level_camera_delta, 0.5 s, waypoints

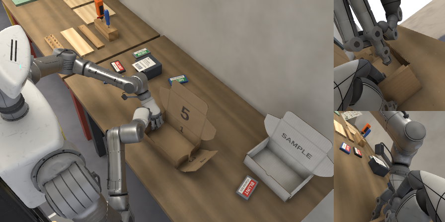R -78 1062 810, 16 92 34, 11 -36 93, 0, tips 23 50 88, 18 55 135, 6 47 85, -11 44 76. L -45 1146 850, 4 100 -7, -64 8 77, 5, tips 18 -43 132, 24 -64 135, 7 -64 134, -11 -64 131. Base. Camera 1176, 2 77 64, 100 -3 0

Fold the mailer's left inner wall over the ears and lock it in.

R504518496500500500500t500498499i500496499m501500495r500500496 L500502501501500499496t500489496i500508498m500502499r500501500 B500500500
